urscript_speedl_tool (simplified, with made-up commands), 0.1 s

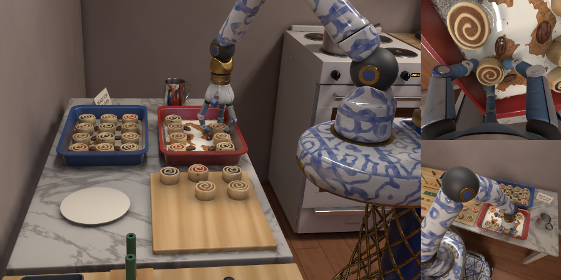R 53 597 1405, 0 100 1, -75 0 66, 51, tips 0 -34 146, 28 16 146, -29 17 146. Base. Camera 631, 2 41 91, 100 -5 0

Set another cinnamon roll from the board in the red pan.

speedl(in_tool([0.000, 0.000, 0.000, 0.00, 0.00, 0.00]), a=5)
rq_move(158)
set_thumb([0.000, 0.000, 0.000])
set_index([0.000, 0.000, 0.000])
set_middle([0.000, 0.000, 0.000])
set_base([0.000, 0.000, 0.00])
